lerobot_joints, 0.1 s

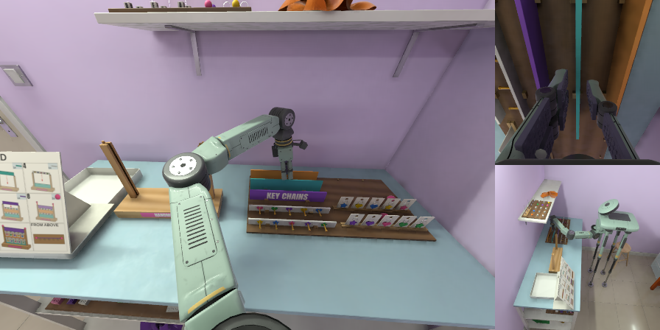R joints -33 100 83 81 73 89 40, 801 -134 113, 0 -21 -98, 100 0 0, 22. Torso joints 609. Base. Head 3 36. Camera 243 4 554, 81 4 -59, 5 -100 0
{"j1.pos": -32.9, "j2.pos": 100.3, "j3.pos": 83.1, "j4.pos": 80.6, "j5.pos": 73.1, "j6.pos": 89.2, "j7.pos": 40.3, "grip.pos": 18, "t1.pos": 608.5, "forward.pos": 0.0, "left.pos": 0.0, "turn_left.pos": 0.0, "pan.pos": 2.9, "tilt.pos": 35.9}

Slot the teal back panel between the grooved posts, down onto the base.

{"j1.pos": -33.5, "j2.pos": 97.6, "j3.pos": 85.3, "j4.pos": 82.3, "j5.pos": 75.3, "j6.pos": 86.4, "j7.pos": 40.2, "grip.pos": 18, "t1.pos": 608.5, "forward.pos": 0.0, "left.pos": 0.2, "turn_left.pos": 0.0, "pan.pos": 2.9, "tilt.pos": 35.9}
